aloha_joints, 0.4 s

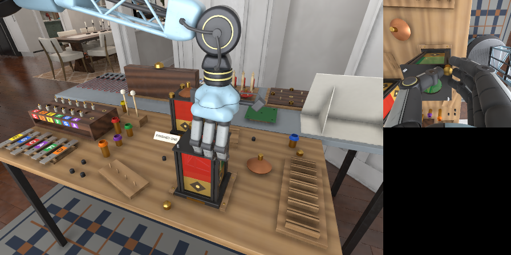R joints -26 56 -88 117 60 74 106, 522 -296 214, -1 0 -100, -98 19 1, 19, tips 0 -20 175, 30 13 175, 0 22 178, -30 13 175. Torso joints 480. Base. Camera 99 -362 541, 81 25 -53, 27 -96 -4
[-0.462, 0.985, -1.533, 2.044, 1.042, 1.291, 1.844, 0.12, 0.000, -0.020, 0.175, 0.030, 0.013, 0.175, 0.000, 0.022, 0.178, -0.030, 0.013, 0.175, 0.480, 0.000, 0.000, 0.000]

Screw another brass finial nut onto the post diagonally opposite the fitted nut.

[-0.467, 0.979, -1.546, 2.038, 1.025, 1.302, 1.846, 0.14, 0.000, -0.021, 0.175, 0.030, 0.014, 0.175, 0.000, 0.023, 0.178, -0.030, 0.014, 0.175, 0.481, 0.000, 0.000, 0.000]
